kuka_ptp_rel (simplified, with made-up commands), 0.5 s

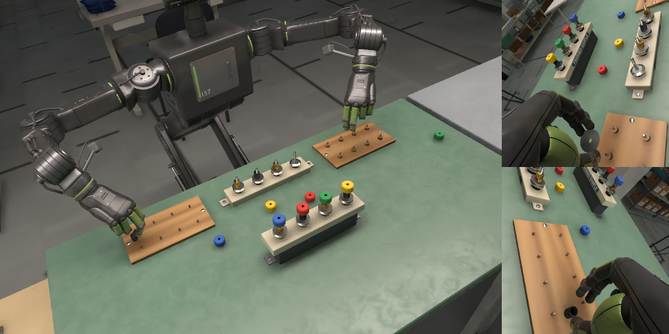R joints 61 86 -47 92 109 -73 -34, 435 -454 59, -1 0 -100, 78 62 -1, 25, tips 15 27 124, 24 67 126, 6 67 125, -10 40 66, -22 39 60. L joints 100 53 -84 94 104 -66 -10, 523 187 111, 1 -2 -100, -61 79 -2, 25, tips 15 -27 124, 24 -67 125, 6 -66 124, -10 -41 57, -22 -42 52. Torso joints 277. Base. Camera 1113 -468 743, -65 35 -67, 55 83 -10

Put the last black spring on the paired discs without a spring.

R: GRIP(25.5)
L: PTP_REL {A1 1.91, A2 -11.88, A3 -0.35, A4 5.54, A5 -8.63, A6 2.00, A7 19.90}
L: GRIP(10.0)
L: SET_ring({ring_x -0.9, ring_y -0.8, ring_z -0.7})
